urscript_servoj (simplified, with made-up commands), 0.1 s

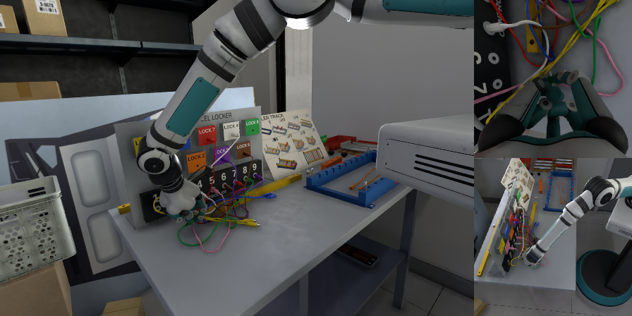R joints -57 68 68 -38 51 -63, 514 486 44, 40 -26 -88, -73 49 -48, 24, tips 0 16 122, 10 0 145, -15 -20 75, 12 -15 97, -12 -6 146. Torso joints 765. Base. Camera -130 504 386, 94 -23 -27, -26 -96 -7
servoj([-0.9990, 1.1835, 1.1846, -0.6585, 0.8899, -1.1045])
rq_move(216)
set_thumb([0.000, 0.016, 0.122])
set_index([0.010, 0.000, 0.145])
set_middle([-0.015, -0.020, 0.075])
set_ring([0.012, -0.015, 0.097])
set_little([-0.012, -0.006, 0.146])
set_torso([0.765])
set_base([0.000, 0.000, 0.0000])

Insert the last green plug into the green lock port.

servoj([-0.9823, 1.2485, 1.0975, -0.6336, 0.9119, -1.1033])
rq_move(204)
set_thumb([0.000, 0.028, 0.102])
set_index([-0.001, -0.001, 0.139])
set_middle([-0.013, -0.018, 0.090])
set_ring([0.012, -0.017, 0.093])
set_little([0.000, -0.004, 0.139])
set_base([0.000, 0.000, -0.0004])
